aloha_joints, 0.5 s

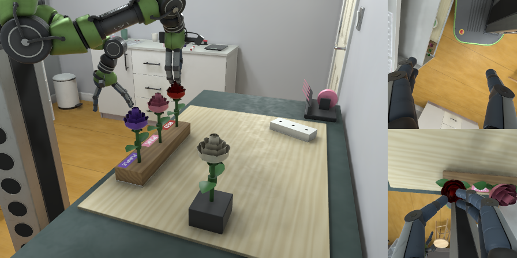R joints -21 -4 114 34 -87 126, 416 -29 1056, 0 1 -100, -17 -99 -1, 15, tips 0 -17 145, 12 15 147, -12 14 147. L joints -1 -39 108 0 -100 1, 141 221 868, 15 0 -99, -99 0 -15, 126, tips 0 75 145, 12 -74 147, -12 -74 147. Torso joints 831. Base. Camera 481 -947 1308, -1 91 -42, 100 1 0
[-0.012, -0.687, 1.887, 0.004, -1.745, 0.013, 1.00, 0.000, 0.075, 0.145, 0.012, -0.074, 0.147, -0.012, -0.074, 0.147, -0.358, -0.072, 1.996, 0.592, -1.525, 2.196, 0.12, 0.000, -0.017, 0.145, 0.012, 0.015, 0.147, -0.012, 0.014, 0.147, 0.831, 0.000, 0.000, 0.000]

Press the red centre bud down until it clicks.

[-0.012, -0.687, 1.887, 0.004, -1.745, 0.013, 1.00, 0.000, 0.075, 0.145, 0.012, -0.074, 0.147, -0.012, -0.074, 0.147, -0.358, -0.072, 1.996, 0.592, -1.525, 2.195, 0.00, 0.000, -0.009, 0.143, 0.012, 0.007, 0.145, -0.012, 0.006, 0.145, 0.831, 0.000, 0.000, 0.000]
